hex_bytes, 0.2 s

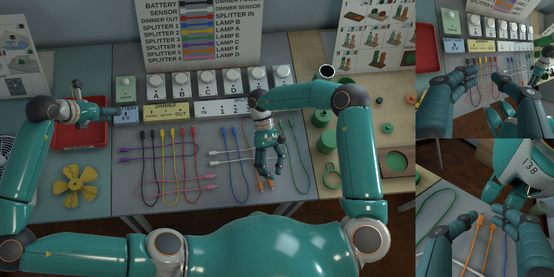R 209 1204 367, 21 54 -81, -81 -36 -46, 21, tips 0 -20 145, 12 18 147, -12 18 147. L -266 994 473, 44 82 37, 89 -44 -8, 21, tips 0 19 145, 12 -18 147, -12 -18 147. Base. Camera 1270, 0 93 37, 100 0 0

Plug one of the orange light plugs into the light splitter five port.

7697AE86F800800800D48800800800800800800800800800800800800800800800D52800800800800800800800800800800800800
